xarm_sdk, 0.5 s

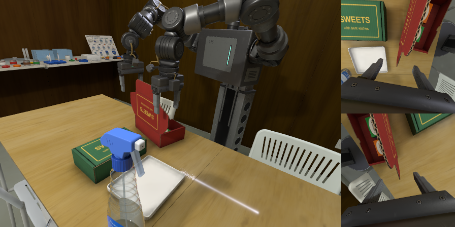R 610 -81 204, -2 0 -100, 100 7 -2, 80. L 591 200 204, -2 0 -100, -99 -10 2, 80. Base. Camera 931 698 457, -53 -74 -42, -83 56 7
right.set_servo_cartesian([609.9, -81.4, 204.4, -178.7, 0.2, 93.7])
right.set_gripper_position(621)
left.set_servo_cartesian([591.0, 200.0, 203.6, 179.0, -0.1, -84.3])
left.set_gripper_position(618)
base.move(0.0, 0.0, 0.0)

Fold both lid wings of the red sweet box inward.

right.set_servo_cartesian([611.8, -80.7, 202.7, -179.3, 0.0, 93.9])
left.set_servo_cartesian([592.8, 200.0, 201.8, 179.1, -0.1, -86.1])
